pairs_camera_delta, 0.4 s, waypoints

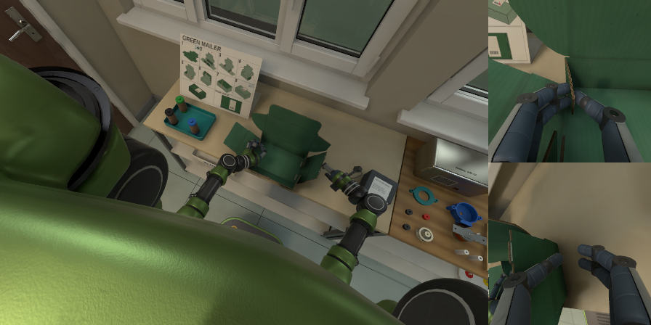R 359 34 875, -10 -31 94, 68 67 30, 21, tips 0 -18 143, 12 20 145, -12 20 145. L 71 -86 970, 35 -57 74, 90 44 -9, 0, tips 0 10 145, 12 -6 145, -12 -3 146. Base. Camera 909, 0 -39 -92

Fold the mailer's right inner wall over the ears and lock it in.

R: position x=+1 y=+40 z=-73 rotation rx=-15.1 ry=+11.2 rz=-9.4 grip=+3 thumb thumb_x=+0 thumb_y=-2 thumb_z=+2 index index_x=+0 index_y=+1 index_z=+1 middle middle_x=+0 middle_y=+1 middle_z=+2 | L: position x=+0 y=+0 z=+1 rotation rx=-9.9 ry=-1.1 rz=-1.8 thumb thumb_x=+0 thumb_y=-21 thumb_z=-11 index index_x=+0 index_y=+22 index_z=-13 middle middle_x=+0 middle_y=+12 middle_z=-6 | base forward=+0 left=+0 turn_left=+0.0
